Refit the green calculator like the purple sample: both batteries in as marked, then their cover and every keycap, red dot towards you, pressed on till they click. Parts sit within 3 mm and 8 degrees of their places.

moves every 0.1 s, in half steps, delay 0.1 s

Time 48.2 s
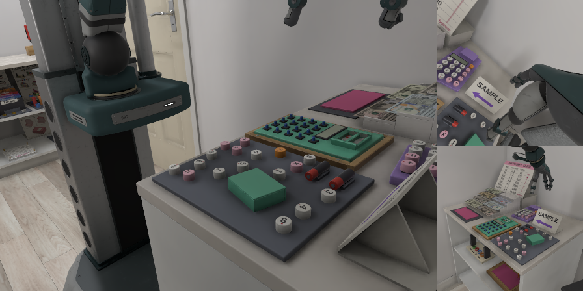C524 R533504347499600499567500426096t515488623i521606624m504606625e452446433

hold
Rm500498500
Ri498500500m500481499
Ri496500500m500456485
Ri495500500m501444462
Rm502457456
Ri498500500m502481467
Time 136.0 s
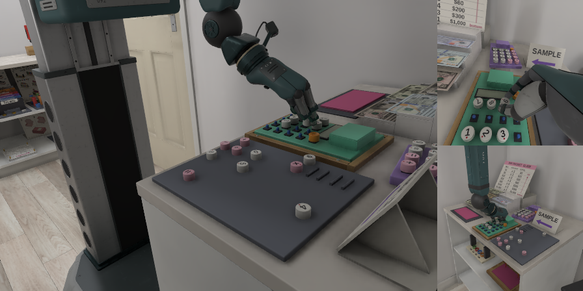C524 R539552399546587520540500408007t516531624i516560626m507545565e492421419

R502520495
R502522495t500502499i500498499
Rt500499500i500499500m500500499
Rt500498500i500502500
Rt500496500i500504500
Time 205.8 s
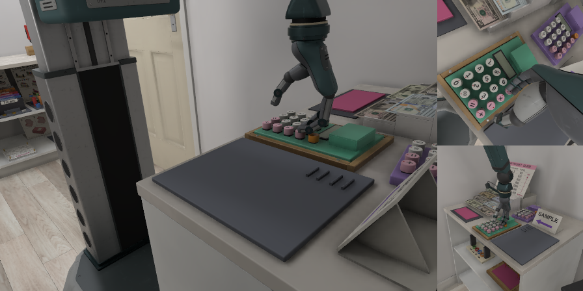C524 R531548397446580525573559465055t515511625i521582625m504582625e491419420

R498502499501482503500
hold
hold
R498502499500488500500
R498502499500478500500
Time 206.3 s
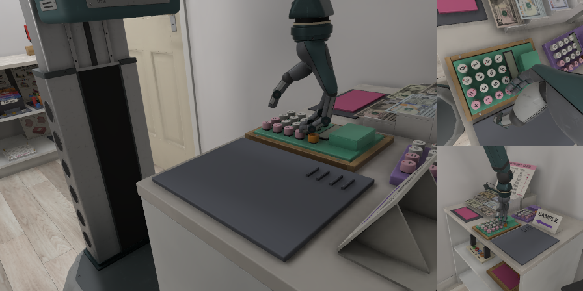C524 R530548396443580517577560476056t515511625i521582625m504582625e491419420

R498502499500482500500
hold
R499502502
hold
hold
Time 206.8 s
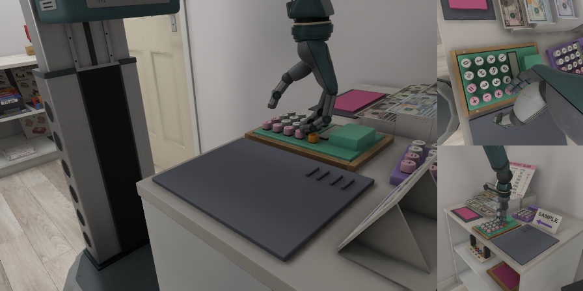C524 R530548396441580511579560485056t515511625i521582625m504582625e492419420

hold
hold
hold
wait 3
R497512503i501503501
R496518505
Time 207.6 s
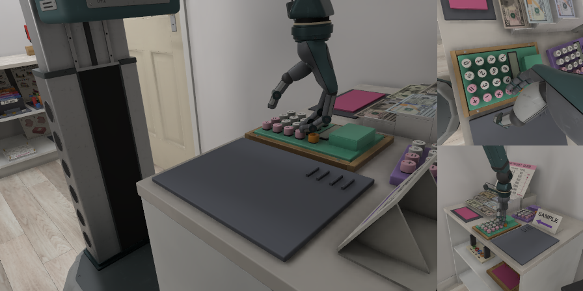C524 R530548396441580511579560485056t515511625i521582625m504582625e492419420

R494518504
R492512503
R495496502i501507500
R497480501503506503500m500504501
R503480503503528503500i501506500
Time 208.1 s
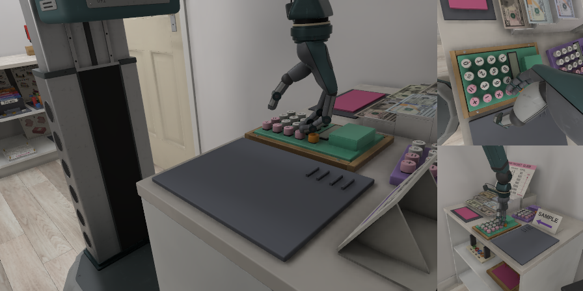C524 R530547396442580512579559484057t515512625i522584626m504583625e491418420

R507488508502554501500i499500500m500501500
R511498509500576500500i499497500m500499500
R515500511500590500500
R515500511500598500500
R515500511500600500500
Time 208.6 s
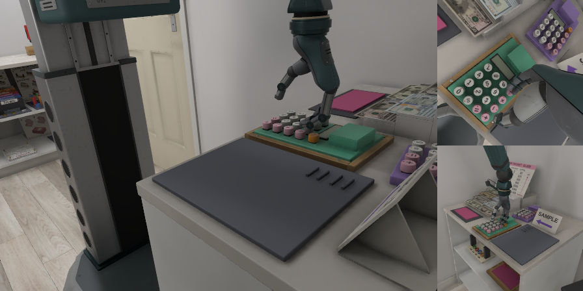C524 R533546400458580542557560443056t515512625i521583626m504583626e491417421

R516500509500598500500
R518500508500598500500
R516500507500598500500
R515500505500598500500
R516500503500598500500
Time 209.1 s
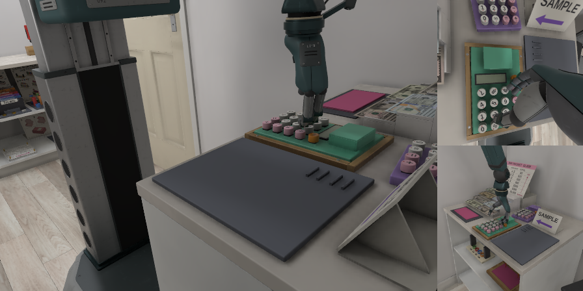C524 R539546402506580560492560421056t515512625i521583626m504582626e490416422

R516500503500596500500
R513500501500586500500
R509500500500570500500
R504504500500540500500
R502510501500514500500
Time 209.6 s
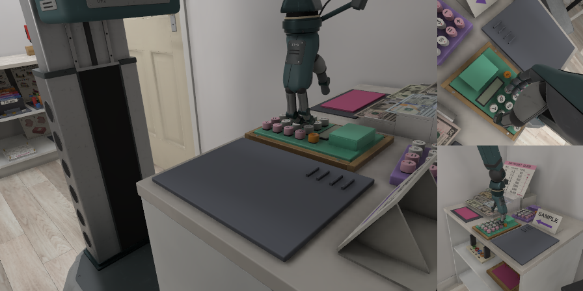C524 R544546402546580539440560448056t515512625i521583626m504582626e491415425

R500512500
R500512500500500500500
hold
R499504502500496500500
R499502502500474500500
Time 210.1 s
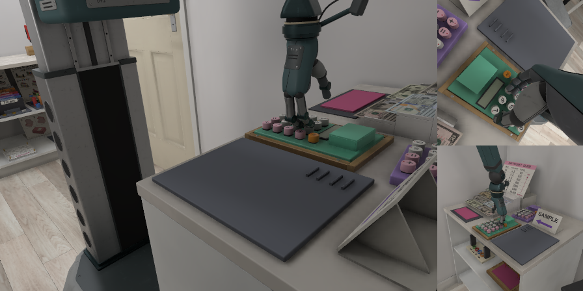C524 R544548402546580539440560448055t515512625i521581626m504582625e492416424

R498502504500450500500
R496502505500428500500
R495502506500414500500
R493502506500406500500
R491502505500404500500i501502500m500501500
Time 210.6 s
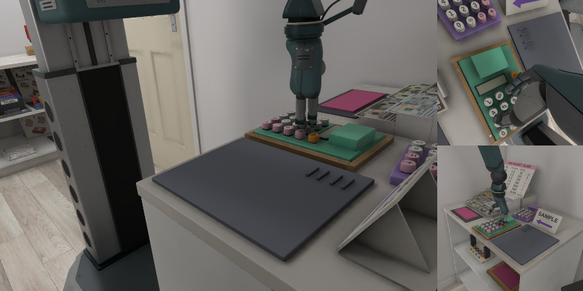C524 R542548404514580559482560422055t515512625i521581626m504582625e492417423

R490502502500406500500
R490502502500406500500i501503500
R491502500500404500500i500503500
R492502498500404500500
R493502497500404500500i500503500
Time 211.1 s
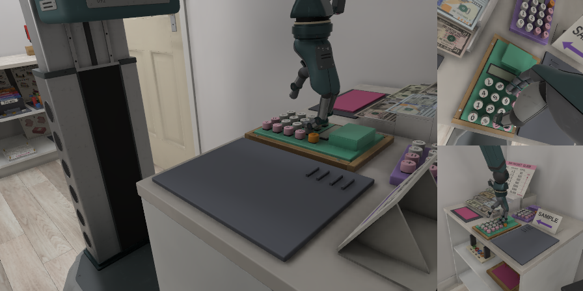C524 R538548404470580552540560431055t515512625i521582625m504582625e493419422

R493502497500408500500
R493504497500418500500i501503500
R494504495500434500500
R495502496501460503500i501503500
R498502499501484503500m500502500
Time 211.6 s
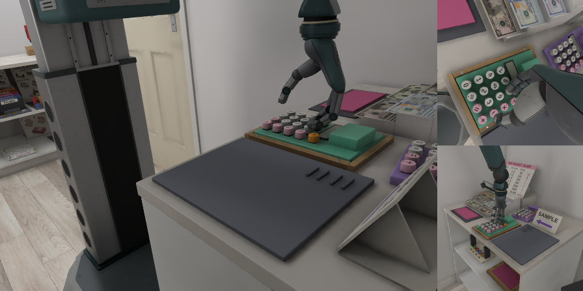C524 R536548401444581520576559472055t515512625i521582625m504582625e494420423

Rm500501500
R497504501500498500500
hold
hold
R498502499502478501500
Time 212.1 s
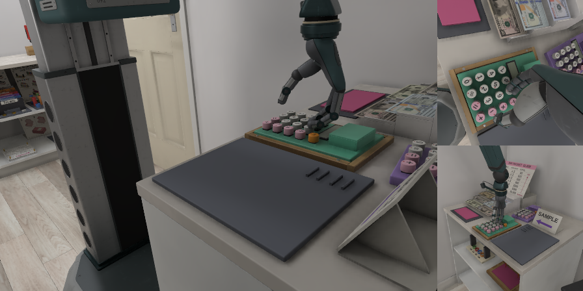C524 R536548401443580518576559475055t515512625i521582625m504582625e494420423

R496502498501454503500
R497502497500442500500i500504500
R497502497500446500500
R497502497500464500500
hold
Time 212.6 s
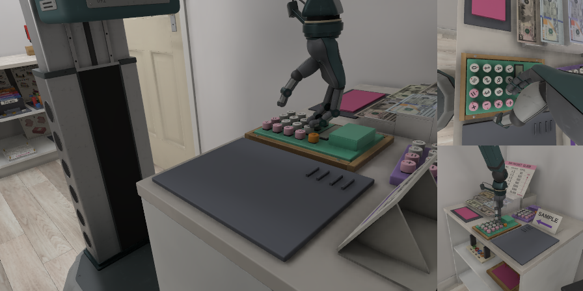C524 R535548400441580496580560505056t515512625i521583625m504582625e494420424

hold
hold
R498504499501478503500
R499504497501458503500i500503500m500499500
R499504497500466500500
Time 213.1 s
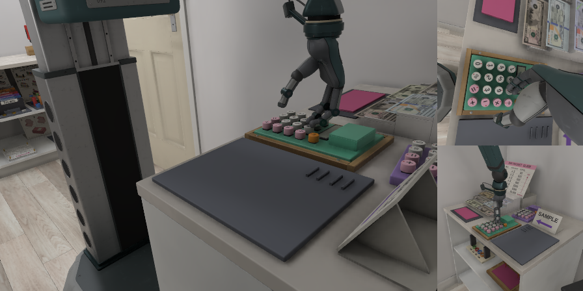C524 R535548399441580488579560515056t515512625i521582625m504582625e495421424

R499502497500486500500
R496502498m500501500
hold
R498502499
hold
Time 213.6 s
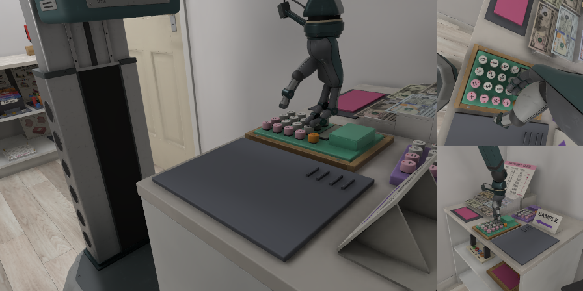C524 R535548399443580482577560523055t515512625i521582625m504582625e495421424

hold
R498502499500494500500
R498504499500490500500
R496512500
R493520501501496503500
R493518501501498503500i501504501
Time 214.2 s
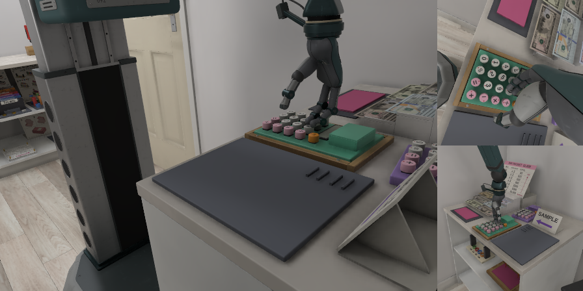C524 R535548398444580480576559526055t515512625i521582625m504581625e495421425

R493512501
R495496498m500504501
R497480497501494503500i501507501
R503480499501470503500i501506500
R510488502499442502500i500500499m501500500
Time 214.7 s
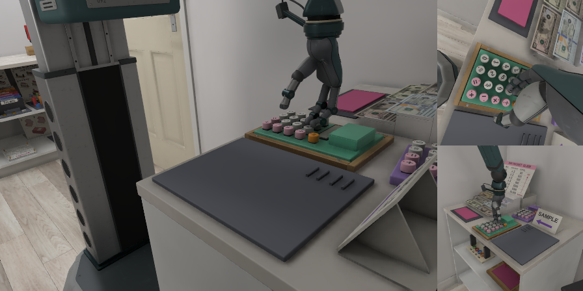C524 R535547398445580477575560529057t515512625i522585626m504583625e494419425

R515498505500416500500i500497500m500499500
R518500504500402500500
R520500505500394500500
R521500507500396500500
R521500507500406500500
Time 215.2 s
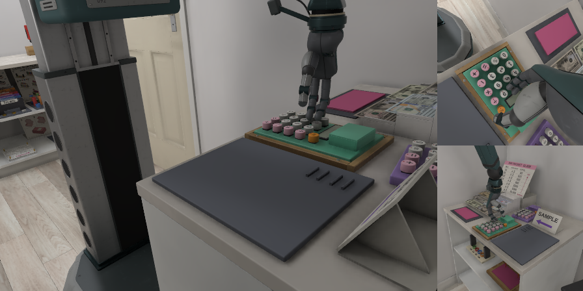C524 R540546398473580446537560571056t515512625i522583626m504582625e496419428

R517500506500424500500
R511504505500454500500
R504508502
R500512500
R498512499
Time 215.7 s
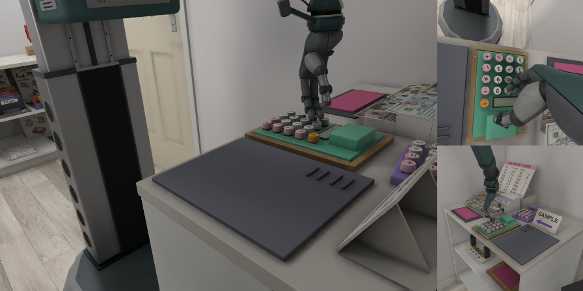C524 R545547399505580440494560579056t515512625i522583626m504582625e497419430

hold
R498504499500504500500
R497504501500526500500i499501499
R496502500500550500500
R493502501500574500500i499502499
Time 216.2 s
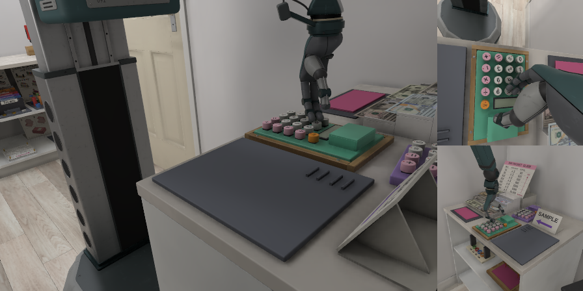C524 R544548399498580440504560580054t515512625i521580625m504582625e498420430

R492502503500588500500i500503500m500501500
R493502506500594500500
R495502506500594500500
R495502506500596500500
R495502506500596500500
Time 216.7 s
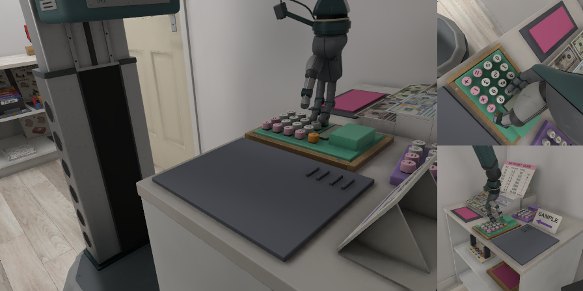C524 R541548401456580459559560554055t515512625i521581625m504582625e498422428

R497502507500596500500
R498502508500594500500i501503501
R500502509500594500500
R500502509500596500500
R502504510500596500500i501504500m500501500
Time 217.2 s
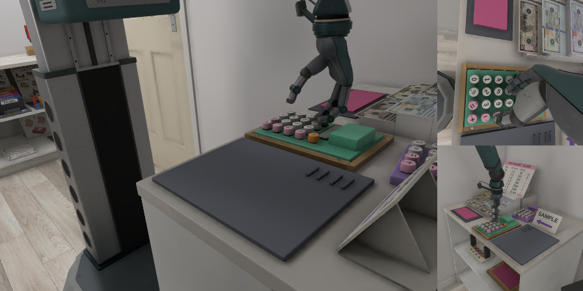C524 R540548405440580501580560498055t515512625i521581626m504582625e497422427

R503504508500594500500
R504502506502582501500i501505500
R503502503502566501500m500501501
R501502503500540500500
Ri500505500
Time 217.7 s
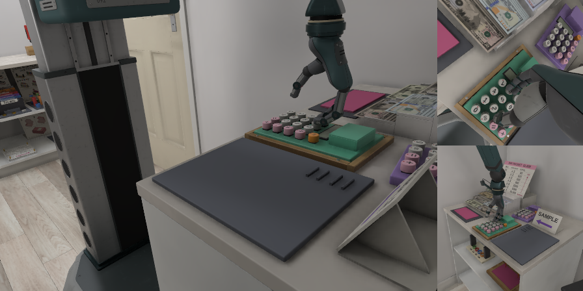C524 R542548408458580542557560444055t515512625i522581626m504582625e496421426

Ri500505500
R500504500
Ri500505500
hold
hold
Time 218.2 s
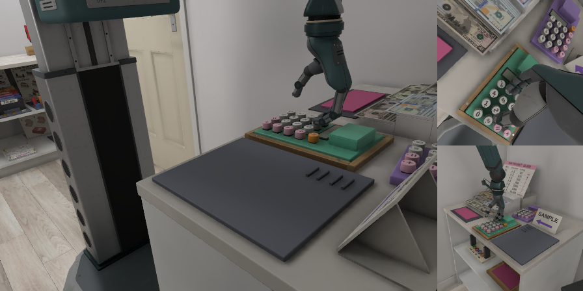C524 R543548408461580545553559440055t515512625i521581626m504582626e495420426

R501504503502524501500
R503504503502548501500i500506500m500502500
R504504502502560501500
R504504502502556501500
R502504501502536501500m500501500
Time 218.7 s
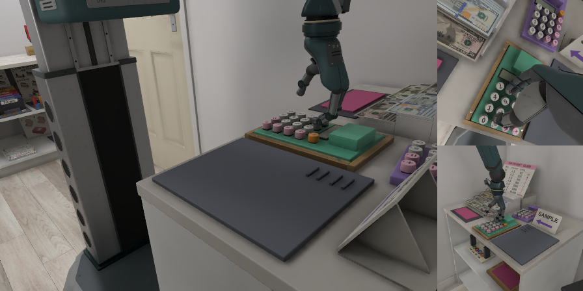C524 R544548409478580555531560426055t515512625i521582626m504582625e495420426

hold
hold
R497504501500500500500i500506499
hold
hold
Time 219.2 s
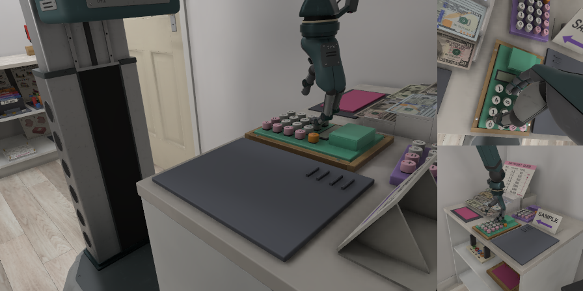C524 R544548409484580557523560423056t515512625i521582625m504582625e495419426

Ri499506500m500501500
hold
hold
R497512503
R495520502i500505501
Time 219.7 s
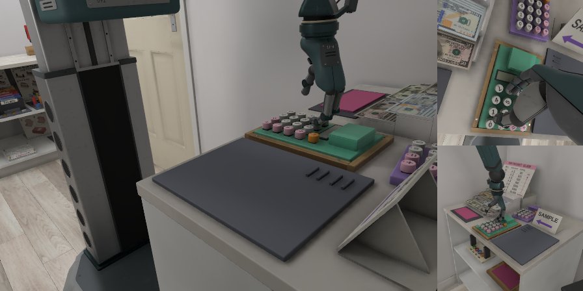C524 R545548409484580557523560423056t515512625i521583625m504582625e495419426

R492520503501500503500
R494514504
R496498505m500505501
R500482504503504503500i500509501
R505482504501526503500i500508500
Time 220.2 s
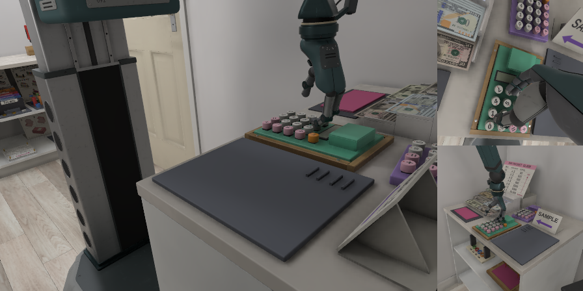C524 R544548409484580557522560423056t515512625i521583626m504583625e494419426

R511488505502552501500i500502500m500499500
R515498507502574501500i500496500
R519500506500590500500i500494500
R519500506500596500500m500499500
R517500506500598500500
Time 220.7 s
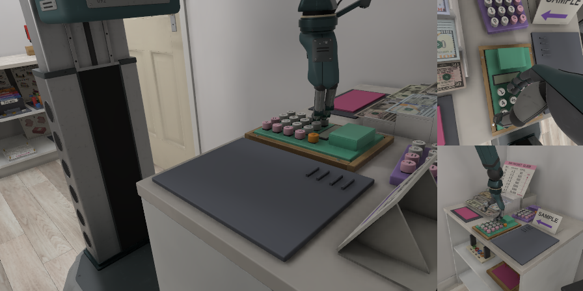C524 R549546410519580557476560424057t515512625i521584626m504583626e495417428

R518500504500598500500
R516500503500596500500
R513500501500584500500
R510500502500568500500
R506504501500542500500
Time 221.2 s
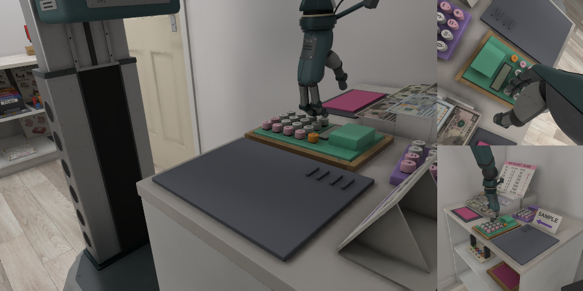C524 R555546410554580526428560465056t515512625i521582626m504583626e496417432

R503510499
R498512499
R498512499
hold
R500504500500496500500
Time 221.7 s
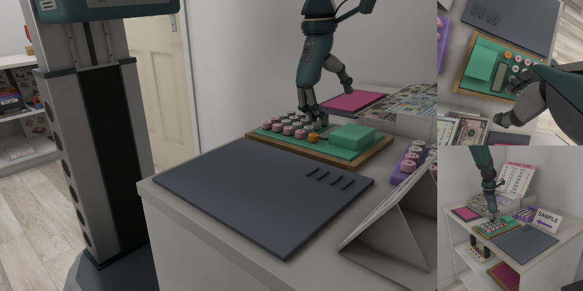C524 R555548410557580519424560475055t515512625i521581626m504582625e497418432

R499504502500474500500
R499502506500450500500i500502500m500501500
R497502507500426500500
R497502507500412500500i500503500
R495504506500404500500
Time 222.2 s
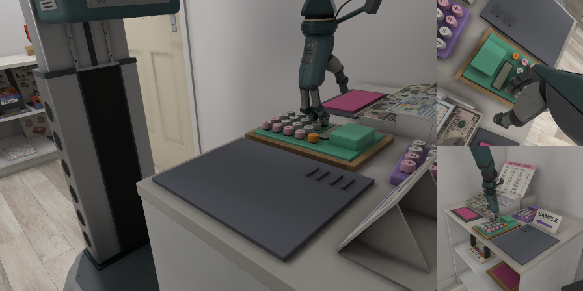C524 R555548411548580536436560453055t515512625i521581626m504582625e497418431

R495502506500402500500
R493502506500404500500i500504500m500502500
R493504506500404500500
R492504503500404500500
R490504502500402500500i501503500
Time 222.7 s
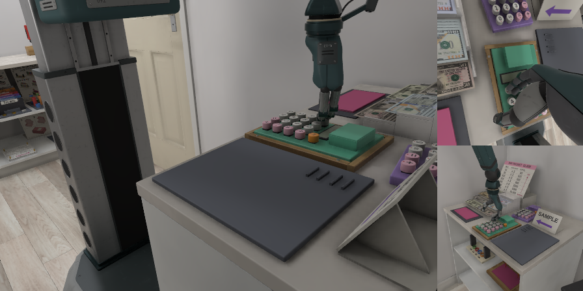C524 R551548414500580560500560420055t515512625i521582625m504582625e497421429

R491504500500404500500i501504500
R491504500500404500500
R492502498500402500500i501504500
R491504496500404500500
R493504497500416500500
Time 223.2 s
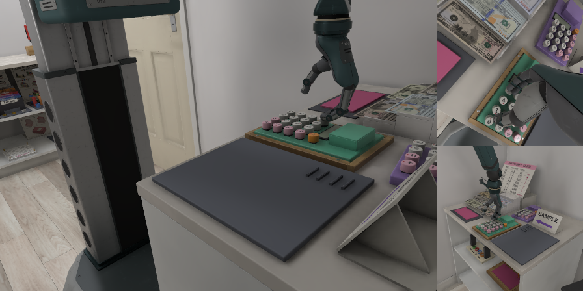C524 R547548413455580539560560447055t515512625i521582625m504582625e498423429

R495504498500432500500i501504500
R496504498501458503500
hold
hold
R497504501500500500500m500502501
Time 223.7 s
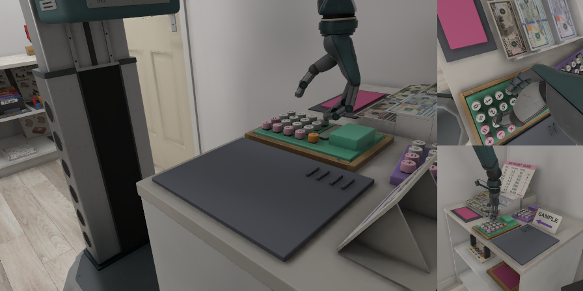C524 R546548411443580519576560475055t515512625i521582625m504582625e499423429

hold
hold
hold
R498504499501486503500
R498504499501472503500
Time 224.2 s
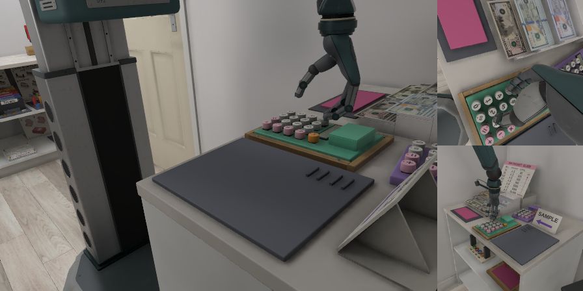C524 R546548411443580518576559475055t515512625i521582625m504582625e499423429

R496504498500464500500i501504501
R496504498500466500500
R498504499501478503500
hold
R497504501i500505500
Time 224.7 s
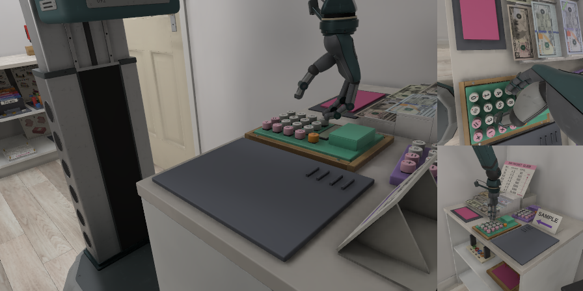C524 R546548410440580504580560494055t515512625i522582626m504582626e499424430

Rm499502500
hold
R497504501500498500500
R497504501500494500500m500501500
R497506501502490501500
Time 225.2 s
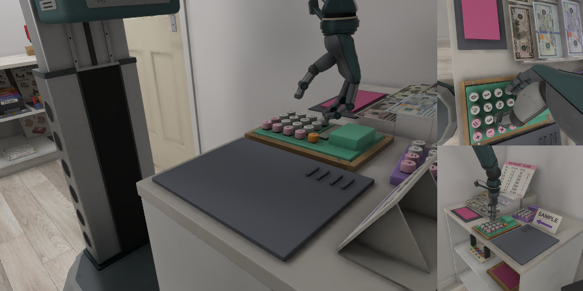C524 R546548410441580504580560494056t515512625i521582626m504583626e499423430

R495514502
R494520504
R492520503i501506500
R492514503
R493498501i501508500m501504501
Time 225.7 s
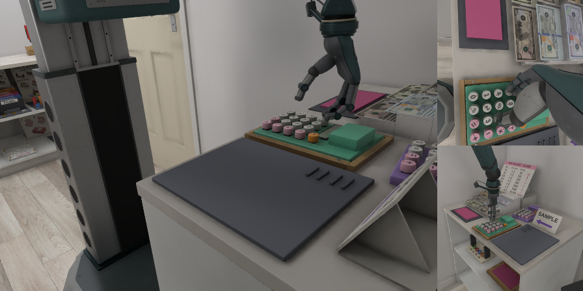C524 R546549410442581501581558497053t515512625i521579625m503580625e499424430

R495482502i501509500
R490482508501500503500
R485488518i500501500m500499500
R478498523501502503500i500496500
R479500521502504501500i499495500
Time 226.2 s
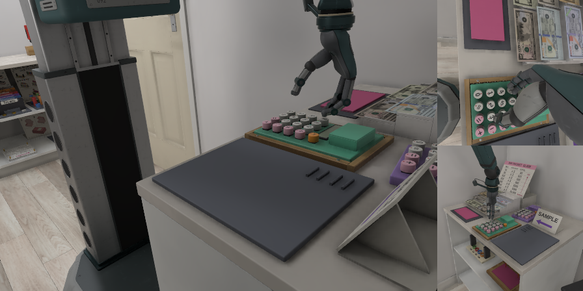C524 R543546412440580502580560497059t515512625i522588625m504583626e498420431

R486506516500502500500
R495508506i500498500
R499512502
R498510499i500499500
R498506499
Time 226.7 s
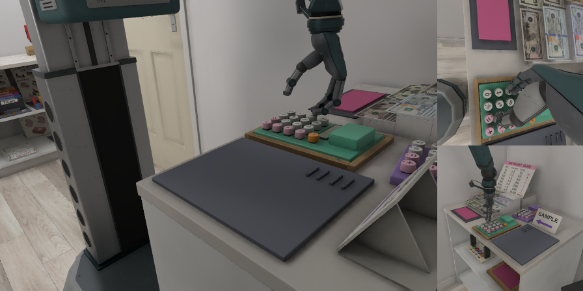C524 R541548415440580503580560496056t515512625i521582625m504582626e498420432

R498504499500506500500
R501504503500528500500
R500504504502554501500
R502502505502568501500i500502500m500501500
R502502505502566501500
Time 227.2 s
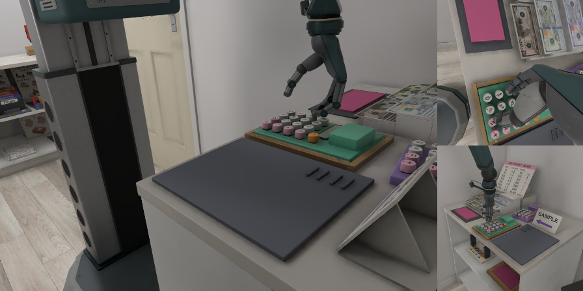C524 R541548416443580518577560476054t515512625i521581625m504581625e498419431

R501502503500544500500i500503500
hold
Rm500502500
hold
R498502499502502501500i500503501
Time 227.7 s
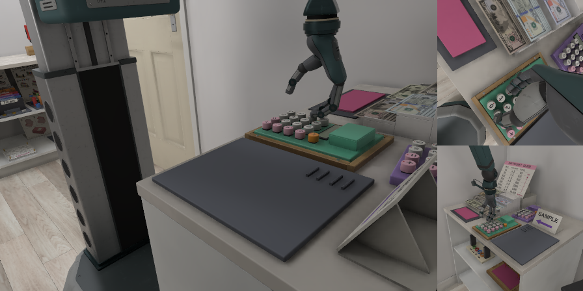C524 R542548417449580531568559458055t515512625i521581625m504582625e497419431

R500502500502512501500
R500504500500522500500i500504501
R500504500500518500500
Ri501505500
Rm499501501
